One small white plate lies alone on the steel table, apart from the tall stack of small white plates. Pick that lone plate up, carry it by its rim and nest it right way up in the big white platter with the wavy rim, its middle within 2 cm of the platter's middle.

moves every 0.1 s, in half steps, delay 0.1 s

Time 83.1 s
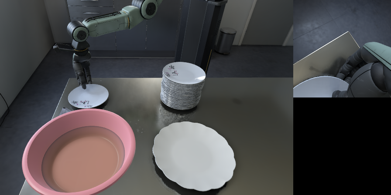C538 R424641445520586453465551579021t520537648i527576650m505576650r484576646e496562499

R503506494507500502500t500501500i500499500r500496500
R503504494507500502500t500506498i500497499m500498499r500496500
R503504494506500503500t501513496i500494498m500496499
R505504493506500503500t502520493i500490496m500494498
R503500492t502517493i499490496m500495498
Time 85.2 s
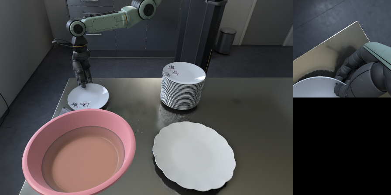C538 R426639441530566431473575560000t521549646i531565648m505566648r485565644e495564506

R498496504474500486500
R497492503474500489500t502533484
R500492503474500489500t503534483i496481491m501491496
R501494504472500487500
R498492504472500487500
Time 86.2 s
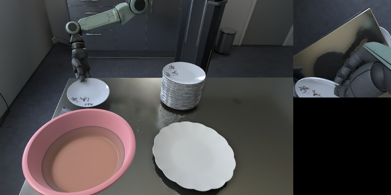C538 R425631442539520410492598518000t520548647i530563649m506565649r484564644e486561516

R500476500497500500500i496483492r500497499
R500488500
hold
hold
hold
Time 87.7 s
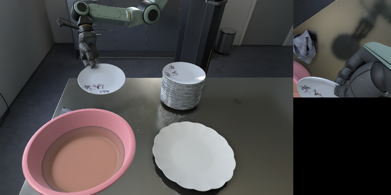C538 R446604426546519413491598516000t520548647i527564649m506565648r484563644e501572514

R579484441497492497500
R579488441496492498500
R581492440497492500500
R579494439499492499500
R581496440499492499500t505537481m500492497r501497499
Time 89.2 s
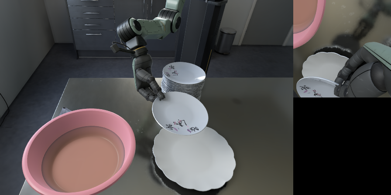C538 R513605377562519424487598515000t520548647i527564649m506565649r485562644e526575493

R560548456504496504500
R545558467507498505500
R529560479507498505500
R513548491504500504500
R504534499
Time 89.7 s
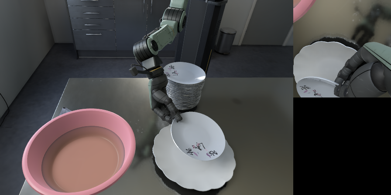C538 R526620367565526428483597519000t520548647i527564649m506565649r485562644e531572485

R499516501501502501500
R499504501
R500498500500500500500
hold
R500500500
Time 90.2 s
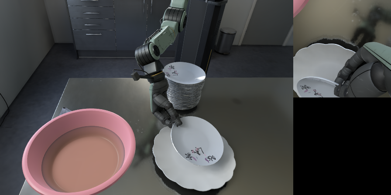C538 R526623367564528428482596521000t520548647i527564649m506565649r485562644e531572484

R499510499500500500500
R497522497501500501500
R496526496506500503500
R499526496507500505500
R500520497510500508500
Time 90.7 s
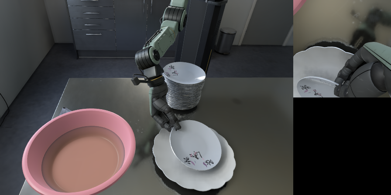C538 R526628366563531429480595523000t520548647i527564649m506565649r485562644e531570482

R500510500512500510500
R500504500516500515500t505538480i499483493m500493497
R501506499519500518500
R502506496519500518500
R503506497522502518500
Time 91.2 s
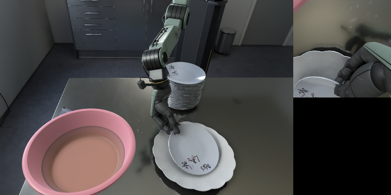C538 R526632366558549435467587536000t520549647i528565649m505565649r485562644e533566477

R503506497522500518500t505536481i499481491
R503508497520500519500
R503508497520500519500
R503508497522500518500t503535481r500495498
R503506497519502515500
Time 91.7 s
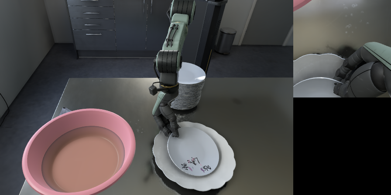C538 R526635366548570447453572552000t522549647i532565650m505566649r485564645e536557466

R501506499514502512500
R501504501507500507500
Ri493479490r501493497
hold
hold
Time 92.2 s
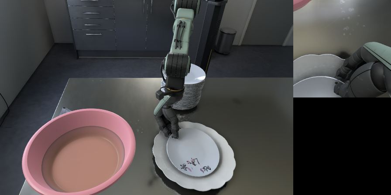C538 R526637366542577452449564557000t522551646i529567650m505566650r484564645e538549459

R500498500503500500500t502517493i500487495m500496498r500498499
R500496500t502499500i504497499m501500500r500501501
R500494500501500501500i505500500m500501500r500502501
R500494503t501499500m500501500r500502500
R499494501t501500500i501501500
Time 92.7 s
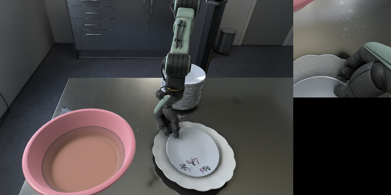C538 R526636366542578453448563558000t522548647i530568650m505567650r484565646e538548459

R499494501t500499500i501501500m500501500r500501499
R497492503t500495500i501504499m500505499r500505499
R497492506t498489501i499508499m500510499r500507499
R497494506t498486501i498510500m500514499r500514500
R495494507t498488501i499510500m501513499
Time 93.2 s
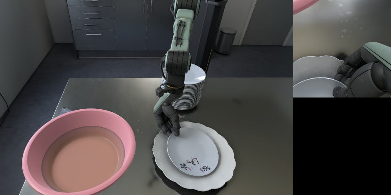C538 R525634367542578453448563558015t521541647i531574650m505575649r484572644e538550460

R493494507t499493501i499505500m501509499
R491494508i498502500m501507500r500502501
R488488514497500497500m500505501
R485480519495500494500i498499500
R481464523493500493500m499500501
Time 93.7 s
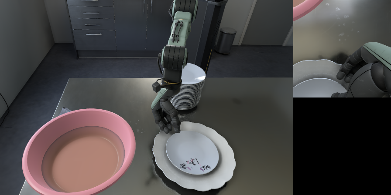C538 R523631369543577452449564557034t520532649i528581650m506587649r484581646e537555464

R476448527490500492500m499495501
R475436529489500491500m500494501
R475432529491500490500
R478432526491498490500
R481440523492498491500m500499500
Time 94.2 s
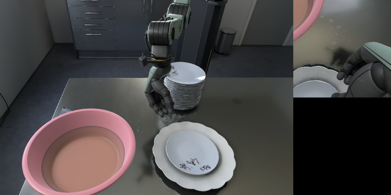C538 R517615377548569445455573552030t520532649i527581650m505581650r484581646e534565475

R485454516495500494500
R488472511496500496500
R496486504
hold
hold
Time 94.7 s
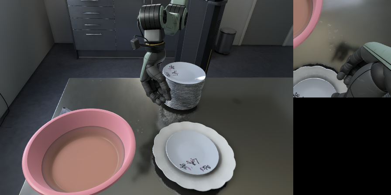C538 R514606380551564443457576548030t520532649i527581650m505581650r484581646e531567478

R500500500
hold
hold
hold
hold
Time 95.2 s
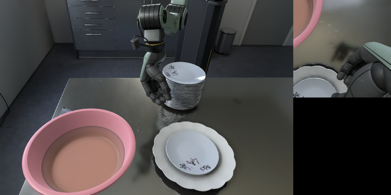C538 R514606380551564443457576548030t520532649i527581650m505581650r484581646e531567478

hold
hold
hold
hold
hold
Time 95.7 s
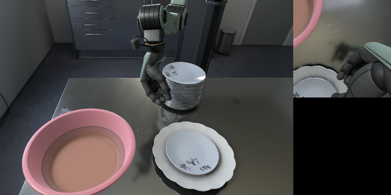C538 R514606380551564443457576548030t520532649i527581650m505581650r484581646e531567478

done
